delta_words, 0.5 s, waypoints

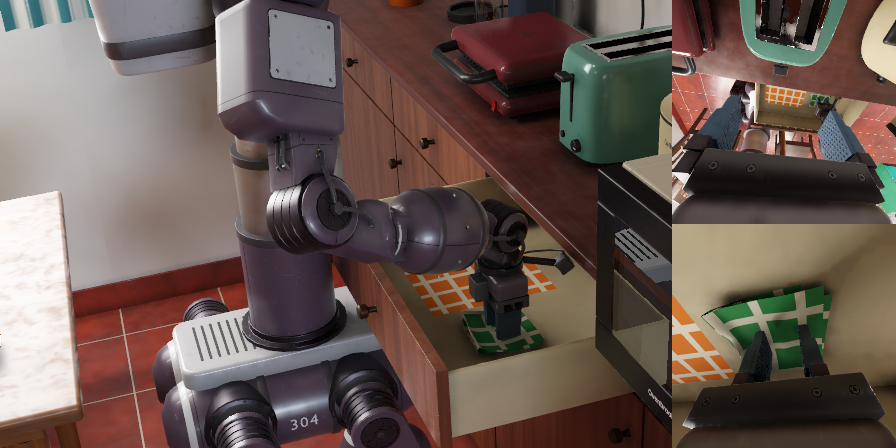R 174 945 1462, 1 100 0, 26 0 -96, 35. L 338 489 1775, 0 100 0, 26 0 -97, 94. Camera 1670, -4 45 89, 100 10 0

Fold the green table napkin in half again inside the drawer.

R right 24 up 9 tipaway 0 open 39
